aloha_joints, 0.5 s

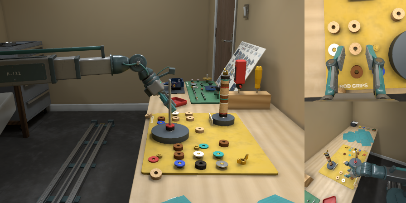R joints 6 91 68 99 -11 -55 18, 803 -107 68, 57 -21 -80, -34 -94 0, 42. Torso joints 554. Base. Camera 448 -1092 424, 25 92 -30, 96 -27 -3
[0.096, 1.580, 0.068, 0.099, -0.187, -0.958, 0.310, 0.44, 0.554, 0.000, 0.000, 0.000]

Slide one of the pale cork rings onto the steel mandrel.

[0.102, 1.533, 0.075, 0.105, -0.184, -0.909, 0.310, 0.44, 0.554, 0.000, 0.000, 0.000]
